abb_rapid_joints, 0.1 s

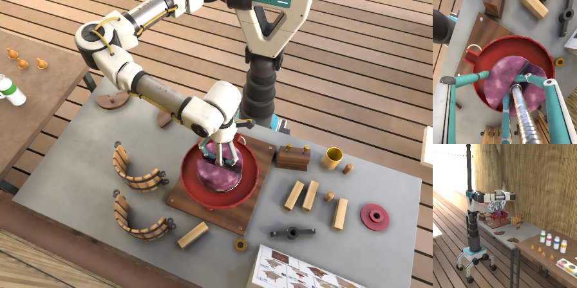R joints 92 31 -95 109 -92 85 -98, 424 -25 185, 0 0 -100, 100 -8 0, 56, tips 0 -47 199, 24 15 198, -23 16 198. Torso joints 346. Base. Camera 855 126 1091, -45 -18 -88, -33 94 -2
MoveAbsJ [92.1,31.5,-95.3,109.1,-92.4,84.9,-97.9], vmax, fine, tool0;
g_MoveTo 56.0;
Set_thumb [0.0,-47.0,198.8];
Set_index [23.6,15.1,197.9];
Set_middle [-22.9,16.2,197.8];
Set_torso [346.5];
Set_base [0.0,0.0,0.0];

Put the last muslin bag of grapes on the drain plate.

MoveAbsJ [91.9,31.5,-95.3,108.9,-92.5,84.8,-98.0], vmax, fine, tool0;
g_MoveTo 54.0;
Set_thumb [0.0,-48.0,198.8];
Set_index [24.1,15.3,198.3];
Set_middle [-23.4,16.3,198.3];
Set_base [0.0,-0.2,0.0];
